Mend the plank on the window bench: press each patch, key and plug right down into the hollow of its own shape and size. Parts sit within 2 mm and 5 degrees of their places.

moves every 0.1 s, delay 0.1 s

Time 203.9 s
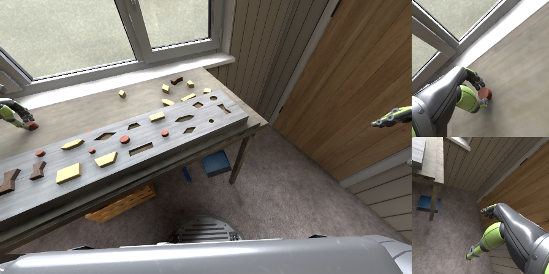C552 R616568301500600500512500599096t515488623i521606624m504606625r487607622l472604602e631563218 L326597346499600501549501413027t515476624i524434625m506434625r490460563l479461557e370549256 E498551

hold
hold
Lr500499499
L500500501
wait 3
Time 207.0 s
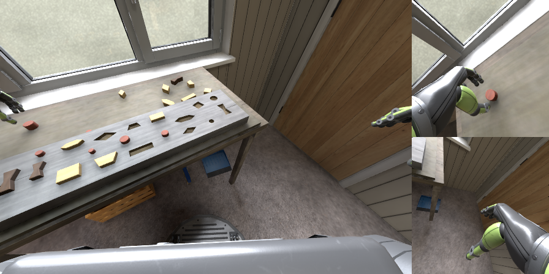C552 R616568301500600500512500599096t515488623i521606624m504606625r487607622l472604602e632563218 L326586345499600500549500413052t515487624i524420625m506420625r491460566l478461559e370546256 E498551

L501498501
hold
hold
L501507501t500503500i500497500m501497500
L501514502
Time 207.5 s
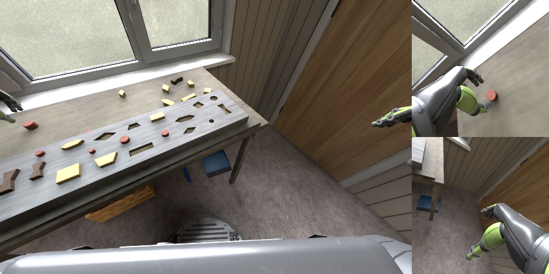C552 R616568301500600500512500599096t515488623i521606624m504606625r487607622l472604602e632563218 L326585345499600500549500413052t515487624i524420625m506420625r491460566l478461559e370546257 E498551

L500511501
hold
L501500500
hold
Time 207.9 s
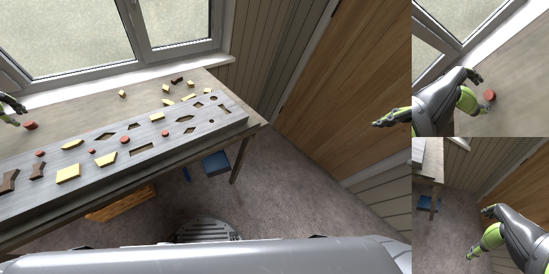C552 R616568301500600500512500599096t515488623i521606624m504606625r487607622l472604602e632563218 L326590346499600500549500413057t515489624i524417625m507417625r491460566l478461559e370547256 E498551

L500500500t500493500i500506500m500506500
L500505500t500487500i500512500m500512500
L500511500i500512500m500512500
L500515500t500489500i500511500m500512500
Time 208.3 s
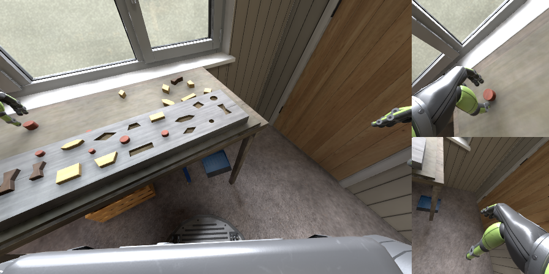C552 R616568301500600500512500599096t515488623i521606624m504606625r487607622l472604602e632563218 L326591345499600500549500413046t515484624i524423626m507423625r491460566l478461559e370547256 E498551

L501515500t501498499i500502499m500502499
L501513501t501491498i499505499m499505498r499499498l501500498
L500509501t500500499i500501500m500501500r499500500l501500500
L500505500t500494499i499505500m500505500r500500499l500500499
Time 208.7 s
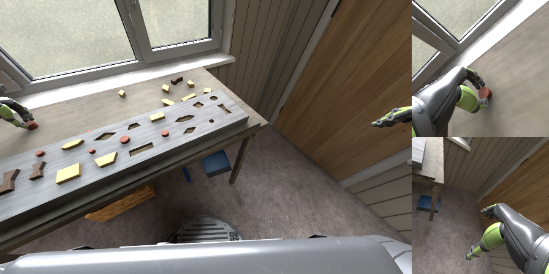C552 R616568301500600500512500599096t515488623i521606624m504606625r487607622l472604602e632563218 L326597346499600500549500413029t515475624i524431625m506431624r490460565l479461559e370549256 E498551

Lt501493499r500500498l500500499
Lt501491499i499505499l500500498
Lt501490498m500505498r500500497l501500497
Lt502488498i500505499m500506498r500500497
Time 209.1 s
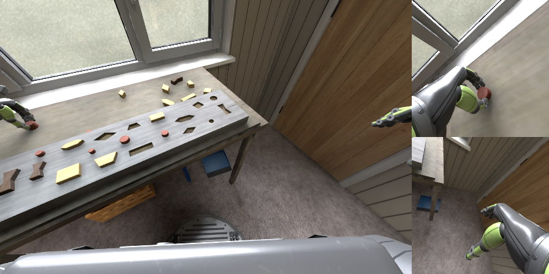C552 R616568301500600500512500599096t515488623i521606624m504606625r487607622l472604602e632563218 L326598346499600500549501413028t515476624i523433625m507432625r490460563l479461557e370550256 E498551

Lt502487497i499506498l500499498
L500499500
L500493500t501485497i499507498m499507498r500499498l500499498
L501480501
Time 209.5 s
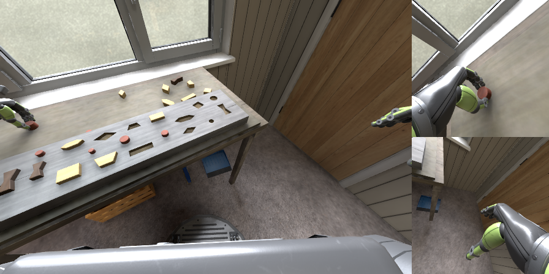C552 R616568301500600500512500599096t515488623i521606624m504606625r487607622l472604602e632563218 L326597345499600500549500413028t515475624i524432625m507432625r490460561l478460555e370549256 E498551

L503467502t501483496i499508498m500508497r500499498
L515464503500501500500t501482495i499510498m500510497r500499498l500499499
L529467506500503500500t501480495l500499499e500490495
L542476508500505500500t501479494i499511497m499511496r500499498l500499499e499492493
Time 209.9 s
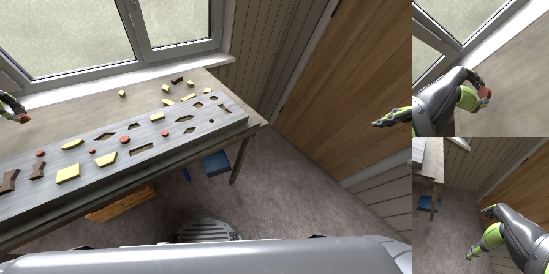C552 R616568301500600500512500599096t515488623i521606624m504606625r487607622l472604602e632563218 L329586346500600500548500413027t515475624i524433625m506433625r490459558l478459553e370547256 E498551

L553486510499506500500e499497496
L559495512499506500500e500498499
L561499513500507499500
L562500513500507499500
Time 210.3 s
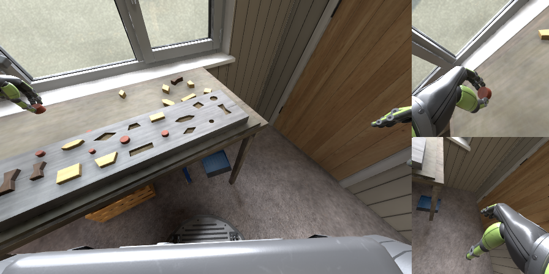C552 R616568301500600500512500599096t515488623i521606624m504606625r487607622l472604602e632563218 L350579350499600500541500409026t515475624i524434625m506433625r490458557l478458552e370545254 E498551

L561500512500507500500
L561500512500507500500
L561500513500507499500t501480495i498509498m500510497r499499499l500500499e507491518
L561500513500507499500
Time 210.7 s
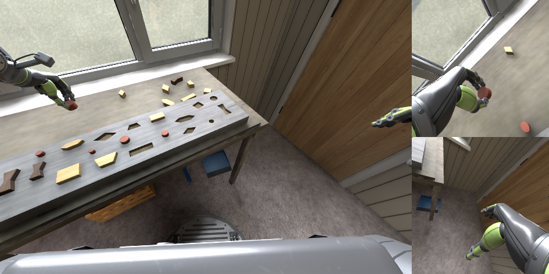C552 R616568301500600500512500599096t515488623i521606624m504606625r487607622l472604602e632563218 L377579355499600500531501405026t515475624i524434625m506433625r490458557l478458552e371544258 E498551

L561499512500506500500
L561500512499506500500t501482495m500509497
L561500512500507499500t500485496i499508498m501508497e516490528
L561500512500507499500t500487496i499507498m501506497e519488529
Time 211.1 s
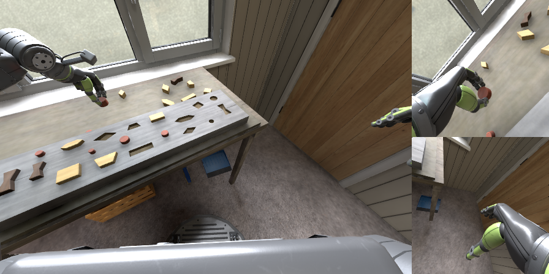C552 R616568301500600500512500599096t515488623i521606624m504606625r487607622l472604602e632563218 L405579361499600500522500402026t515475625i524433625m506433625r489457556l478458551e376540269 E498551

L560500512500507500500t500488497i499506498m500506498
L560500512500507500500
L560500512500507499500t501483496i499507498m500507498
L560500512500507499500t501478494i499510498m500510497e531491531
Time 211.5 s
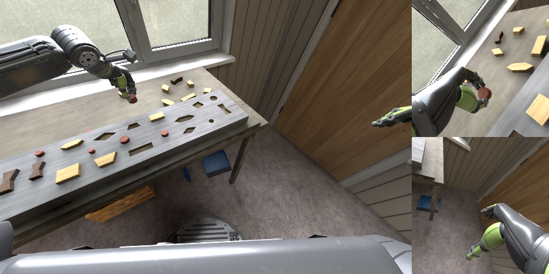C552 R616568301500600500512500599096t515488623i521606624m504606625r487607622l472604602e631563218 L432580366499600500511500401027t515476624i524433625m506433625r489457556l478458551e385535282 E498551

L560500512500507500500m500510496
L560499512501506500500i498511497m499511496
L560500511501506500500t501481495i498510498m499510497
L560500511500507500500t501483496i498508498m500509497e543496525
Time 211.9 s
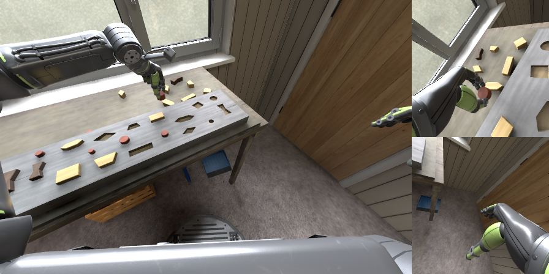C552 R616568301500600500512500599096t515488623i521606624m504606625r487607622l472604602e631563218 L459580371499600500501500400026t515475624i524434626m506433625r489457556l478458551e400533296 E498551

L560499512500507499500t501485496m500508497e547496523
L559499512501507499500t501487497i499507498m500507498e548499520
L558500511501506500500t501488497i499505498m500506498
L554502510500506500500t501489497m500505498
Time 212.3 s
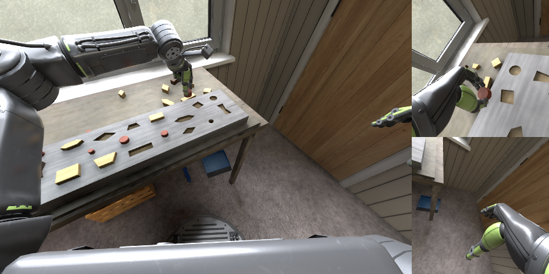C552 R616568301500600500512500599096t515488623i521606624m504606625r487607622l472604602e631563218 L486580377500600500490500400027t514475624i523434626m506433625r489457556l478458551e420532306 E498551

L548504509500506499500
L535507506501504499500t501486497i499506499m500506498
L521510504501502500500t502479495i499509498m500509497
L510509502t502477493i499511497m500510496
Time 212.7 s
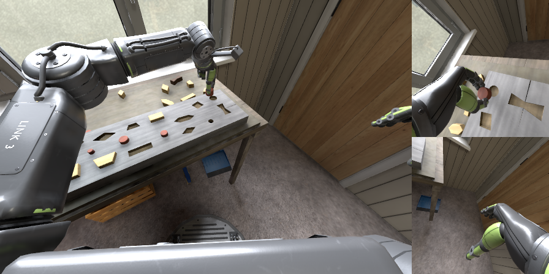C552 R615568301499600500512500599096t515488623i521606624m504606625r487607622l472604602e631563218 L506582381500600499482499402027t515476624i523434625m506433625r489457556l478458551e439535311 E498551

L503507500t502479494
L499503499t502482495i499509498m500509497
Lt499514504i501492502m500493503r501503510l501503509
hold
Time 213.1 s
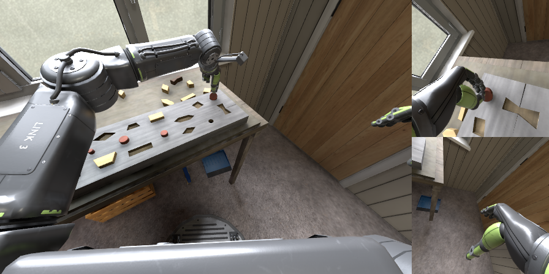C552 R615568301500600500512500599096t515488623i521606624m504606625r487607622l472604602e631563218 L509586381500600500482500402000t517456619i522443623m506443622r489457556l478458551e442537312 E498551

Lt499514504i501493502
L499499500
hold
Lt500504500i500496500m500495500
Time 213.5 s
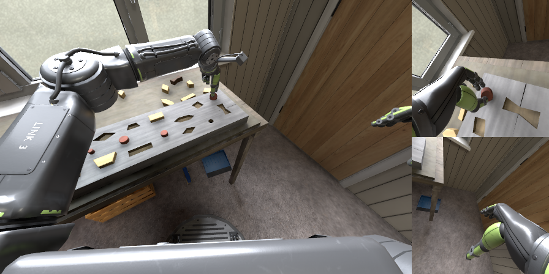C552 R615568301500600500512500599096t515488623i521606624m504606625r487607622l472604602e631563218 L509586381500600500482500402022t515472624i524434625m506435625r490460566l479461560e442537312 E498551

L499495499t500513500i500487500m500486500
L499491499500501500500
L500488498501508504500
L501487496503517509500
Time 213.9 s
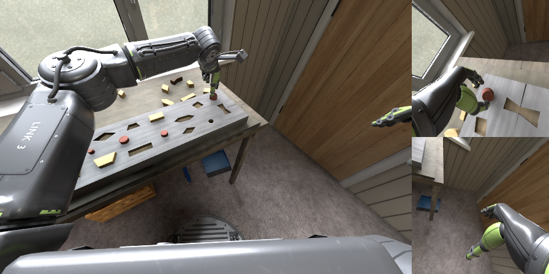C552 R615568301500600500512500599096t515488623i521606624m504606625r487607622l472604602e631563218 L509584381499600500481500402044t515482624i524424626m506423625r490460566l479461560e442536312 E498551

L502491494505524513500
L501497494507528515500
L500500494509529514500e492497499
L500501493510529513500e488497498
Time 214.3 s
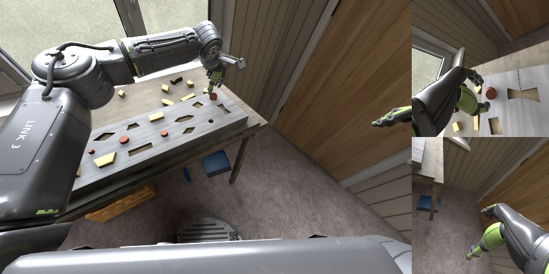C552 R615568301499600500512500599096t515488623i521606624m504606625r487607622l472604602e631563218 L510581380481597513445500416049t515485624i524421626m506421625r490460566l479461560e441535311 E498551

L500501492511529512500e485499498
L499502492513530511500e481501498
L498502493514530509500
L498502493514529507500
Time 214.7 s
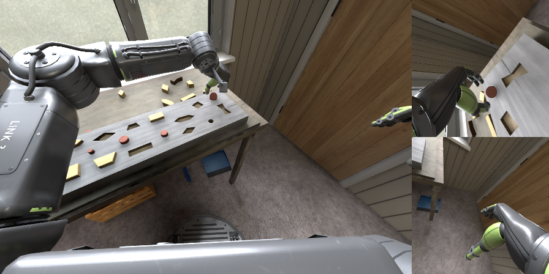C552 R615568301499600500512500599096t515488623i521606624m504606625r487607622l472604602e631563218 L510581378475590537417500444049t515485624i524421626m506421625r490460566l479461560e434534310 E498551

L498502492515529505500
L498503493515528504500
L497502495512522502500
L497501497508515501500e486504496
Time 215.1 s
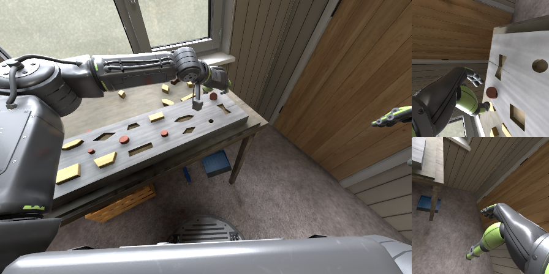C552 R615568301500600500512500599096t515488623i521606624m504606625r487607622l472604602e631563218 L510582376493574566401500489049t515485624i524421626m506421625r490460566l479461560e423538309 E498551

L499500498504507500500
hold
hold
hold
hold
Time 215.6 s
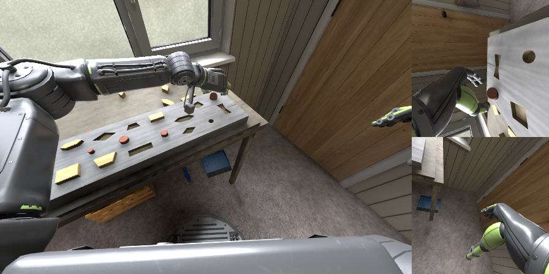C552 R616568301499600500512500599096t515488623i521606624m504606625r487607622l472604602e631563218 L510582375499571571400500499049t515485624i524421626m506421625r490460566l479461560e419539308 E498551

hold
L498500500
L497500499
L498499499500501500500
hold
L499499500
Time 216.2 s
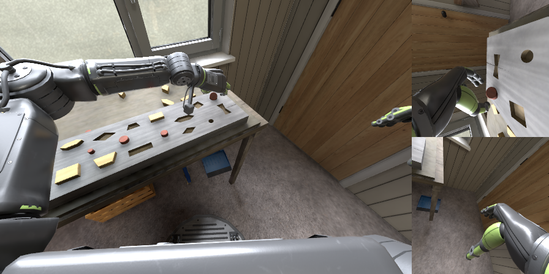C552 R615568301500600500512500599096t515488623i521606624m504606625r487607622l472604602e631563218 L509582375499571571400500499049t515485624i524421626m506421625r490460566l479461560e419539308 E498551

hold
L499502501t500494500i500505500m500505500
L498507504
L498511507499501500500
L498513508499502500500t500496500i500502500l500500499
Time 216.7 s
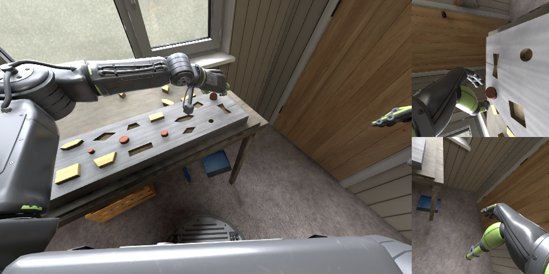C552 R615568301500600500512500599096t515488623i521606624m504606625r487607622l472604602e631563218 L509584376499571571400500499042t515481624i524425626m506424625r490460566l479461560e419540308 E498551

L499513507t499500500m500501500
L499510506500501499500t500495499i500504499m500503499r500500499
L499505504t500501500i500500499m500501500r499500500
L499502501i500499500
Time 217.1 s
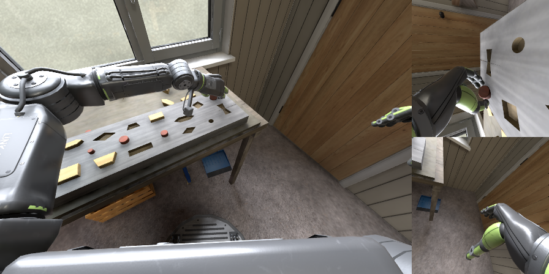C552 R615568301500600500512500599096t515488623i521606624m504606625r487607622l472604602e631563218 L509589379501571570400500501036t515478624i524427625m506426625r490460566l478461559e420544309 E498551

Lm500499501r500500501l500500501
Li500498501
hold
Lt500495500i500504500m500505500
hold
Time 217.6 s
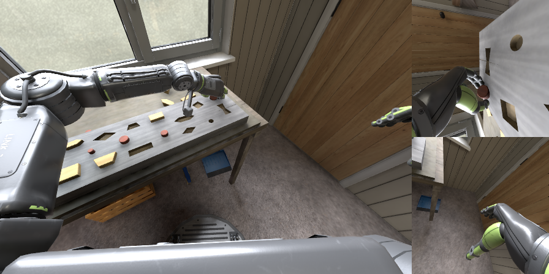C552 R615568301500600500512500599096t515488623i521606624m504606625r487607622l472604602e631563218 L509590380502571570400501502037t515479624i523428625m506426625r490460566l478461560e420544309 E498551

Li500505500m500505500
Lt500496500i500505500m500504500
Lt500495499i500503499m500502499r500500499l501500499
Lt500493499i500504499m500503499r500500498l501499498
Lt501490498i500507499m500505499r500500497l501500497
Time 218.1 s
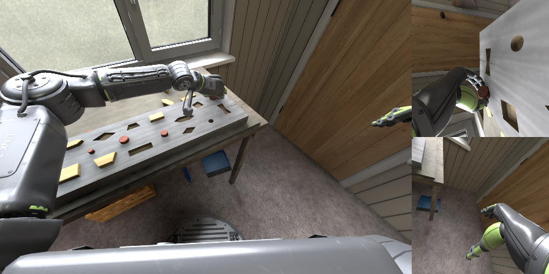C552 R615568301499600500512500599096t515488623i521606624m504606625r487607622l472604602e631563218 L509590380502571570400501502029t515475624i523430626m506432625r490460566l479461559e420544309 E498551

Lt501490498i500507499m500506499r500500497
Lt501489497i499508498m500506498r500500497l500500498
Lt501487497i499509498m500507498r500500497l500500498
Lt501486496m500507497l500499498
L498499500t501485496i499509498r500499498l500499498
L498497500
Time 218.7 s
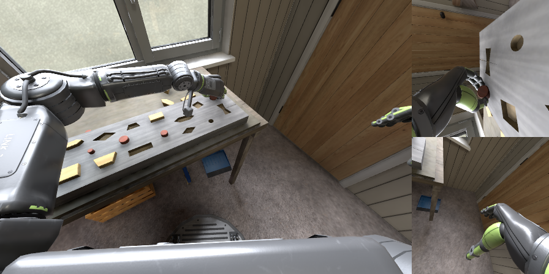C552 R615568301500600500512500599096t515488623i521606624m504606625r487607622l472604602e631563218 L509590380502571570400501502027t515474624i524430626m506433625r490460561l479461555e420545309 E498551

L499494500t501483496i499511498m500509497r500499498l500499498
L499489500
L499485500497497500500t501481495i498513497m499510497r499499498l500499498
L500484501491491500500e513484502
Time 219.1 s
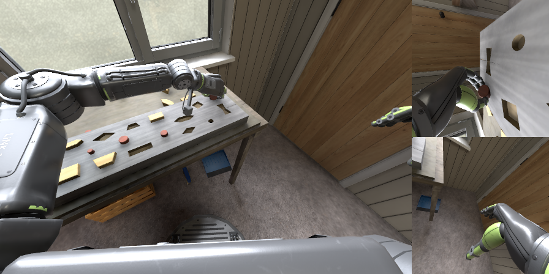C552 R615568301500600500512500599096t515488623i521606624m504606625r487607622l472604602e631563218 L509589380501572570400500502025t517473624i524429626m507435625r490459559l478459553e420544308 E498551

L501489502484484499500t501490497i498513497r500499498
L500495504480479498500t500499500i500505499m500500501l500500499
L498498505478476496500t499516505i501495502m501492503r500501509l501502508
L498499505478476493500t499515504i502492502
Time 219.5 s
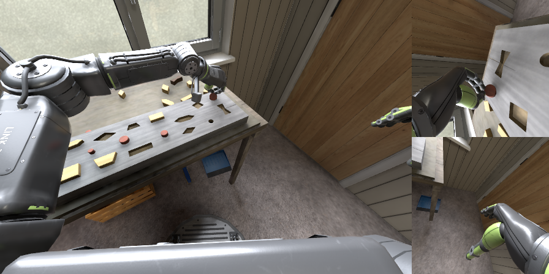C552 R615568301500600500512500599096t515488623i521606624m504606625r487607622l472604602e631563218 L509585380491583555401500484000t516457620i522441624m506443622r490458557l478459552e427538310 E498551

L498500503486484495500i501492502
L499500501495495498500i501496501r500500502
Li500499500m500499500
Li500502499
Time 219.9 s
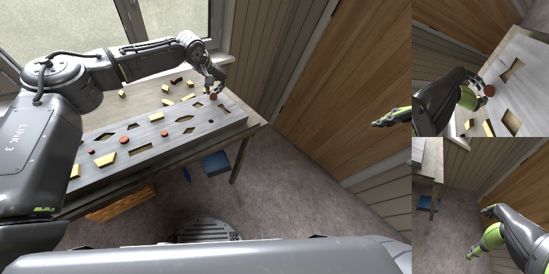C552 R615568301500600500512500599096t515488623i521606624m504606625r487607622l472604602e631563218 L508585381486595529409499457023t515471624i524432626m507435625r490459566l479461560e433538311 E498551

L499499499500500500500
L499499499501501500500t500507500i500494500m500493500
L500500498505505502500t500509500i500491500m500490500
L500501496509511503500t500508500m500492500
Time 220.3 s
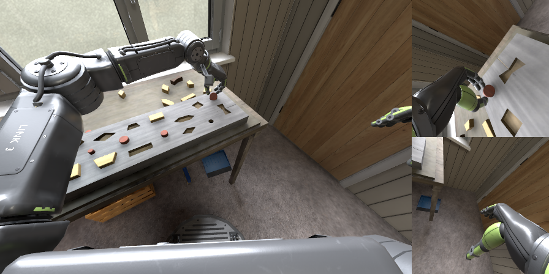C552 R615568301500600500512500599096t515488623i521606624m504606625r487607622l472604602e631563218 L508585381486595529409500458025t515473624i524433625m507433625r490460566l479461560e433538311 E498551

L499501494513516504500
L499501492516519504500
L499502492517520503500
L499503494516519502500
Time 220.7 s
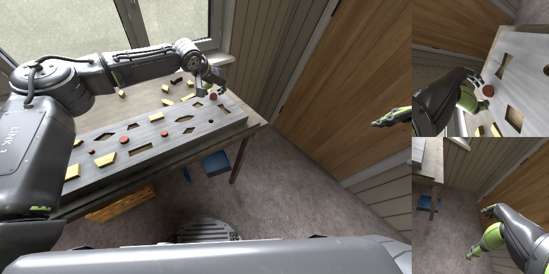C552 R615568301499600500512500599096t515488623i521606624m504606625r487607622l472604602e631563218 L509585379489587549402500479041t515481624i524425625m507425625r490460566l479461560e427540310 E498551

L499504497512514501500
L499504499507509500500
L500506501e499503500
L499507503501501499500
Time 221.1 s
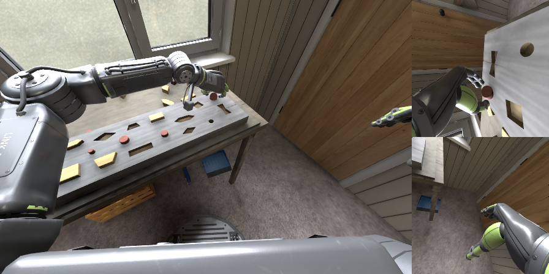C552 R615568301500600500512500599096t515488623i521606624m504606625r487607622l472604602e631563218 L509587378500576565400500500041t515481624i524425625m507425625r490460566l479461560e421544309 E498551

L499506504
L499505503
L499502501
hold
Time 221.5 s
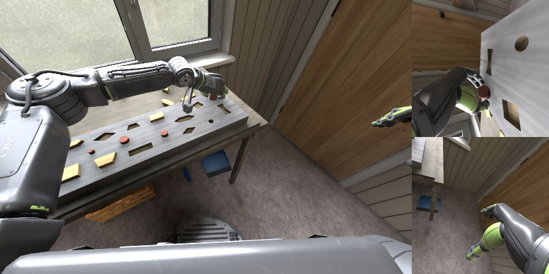C552 R615568301500600500512500599096t515488623i521606624m504606625r487607622l472604602e631563218 L509590380502575566400500502041t515481624i524425625m507425625r490460566l479461560e421545309 E498551

hold
Lt500498500i500501500m500501500
Lt500494500i500510500m500510500
Lm500505500
Li500505500m500505500
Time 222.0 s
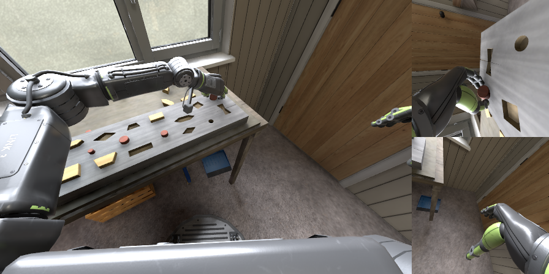C552 R615568301500600500512500599096t515488623i521606624m504606625r487607622l472604602e631563218 L509590380502575566400501502033t515478624i524429625m507430625r490460566l479461560e421545309 E498551

Lt500501500
Lt501489497i499506498m499506498r500500499l500500498
Lt502478494i499512497m499510496r500500497
L499500500t503471491i498516496m499513495l500500497
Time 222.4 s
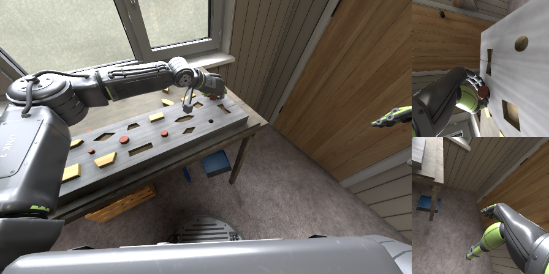C552 R615568301500600500512500599096t515488623i521606624m504606625r487607622l472604602e631563218 L509590380502575566400501502027t515475624i524431625m506434625r490460566l479461559e421545309 E498551

Lt503473491r500500497
Lt503473491i498517495m500513495r500500497l501499497
Lr500500497
Lr500500497l501499498
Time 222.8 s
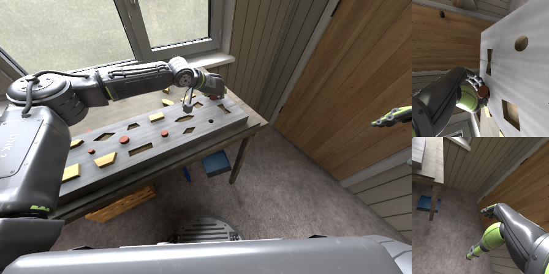C552 R615568301500600500512500599096t515488623i521606624m504606625r487607622l472604602e631563218 L509590380502575566400501502025t515473624i524431626m506435625r490460562l479460556e421545309 E498551

Lr500500497l500500498
L499500501498500501500
L499499502494500501500m500512495r500499497l500500498
L499498503489500500500
